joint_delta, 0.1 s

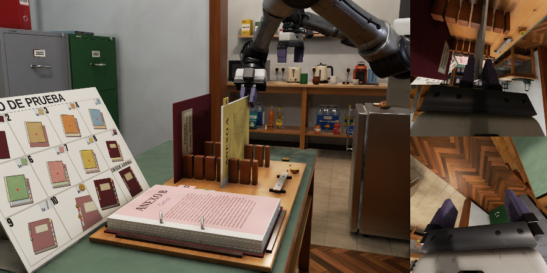R joints 103 -1 -81 74 -79 102 -104, 508 102 330, 0 0 -100, 0 100 0, 94. L joints -19 124 -2 120 94 -85 156, 342 519 205, -28 47 -84, -86 -51 0, 18. Torso joints 331. Base. Camera -500 1403 340, 75 -63 -20, -65 -76 0

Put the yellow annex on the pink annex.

R500500500500500500500500 L499493492500489506501482 B500500500
